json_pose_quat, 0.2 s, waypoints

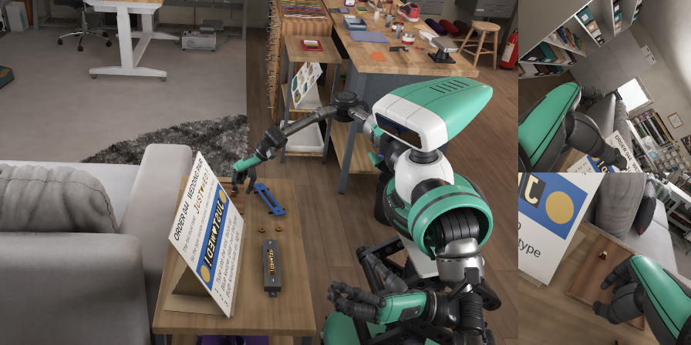R 561 -278 64, 1 19 -98, 100 -8 0, 11, tips 15 28 125, 15 66 126, 6 44 75, -10 40 66, -21 39 59. L 401 446 377, 65 -75 11, -76 -65 1, 96, tips 15 12 123, 21 -106 124, 4 -106 125, -13 -107 122, -28 -104 102. Base. Camera 678 1100 1029, -10 -84 -54, -99 9 6
{"right": {"position": [0.561, -0.278, 0.064], "rotation": [0.064, -0.732, -0.675, -0.069], "gripper": 0.011, "thumb": [0.015, 0.028, 0.125], "index": [0.015, 0.066, 0.126], "middle": [0.006, 0.044, 0.075], "ring": [-0.010, 0.040, 0.066], "little": [-0.021, 0.039, 0.059]}, "left": {"position": [0.401, 0.446, 0.377], "rotation": [0.314, 0.608, -0.274, 0.676], "gripper": 0.096, "thumb": [0.015, 0.012, 0.123], "index": [0.021, -0.106, 0.124], "middle": [0.004, -0.106, 0.125], "ring": [-0.013, -0.107, 0.122], "little": [-0.028, -0.104, 0.102]}, "base": [0.000, 0.000, 0.000]}

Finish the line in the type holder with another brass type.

{"right": {"position": [0.582, -0.317, 0.061], "rotation": [0.063, -0.734, -0.673, -0.067]}}
